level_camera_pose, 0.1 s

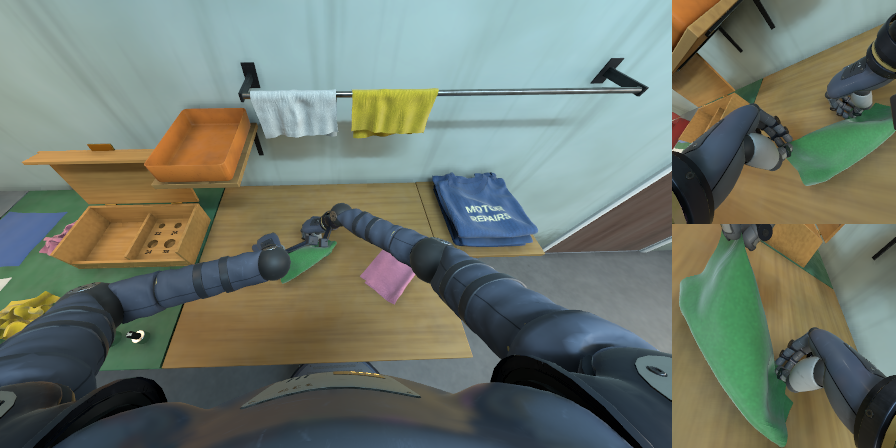R -88 738 440, -2 100 -4, -93 0 37, 0, tips 16 45 122, 22 59 125, 4 57 124, -12 54 122, -28 56 109. L -178 629 330, -1 100 10, 51 9 -86, 0, tips 16 -43 122, 21 -57 125, 4 -57 124, -13 -54 122, -28 -56 109. Base. Head -3 54. Camera 1554, 0 81 58, 100 0 0
R478684360498600496407500537000t500500500i500500500m500500500r500500500l500500500 L456657332499600510551509414000t500500500i500500500m500500500r500500500l500500500 B500500500 E500500

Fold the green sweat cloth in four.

R478683361498600496408499538000t500510496i499491497m500498499r500501500l500499500 Lt500494498i499507498m500501499
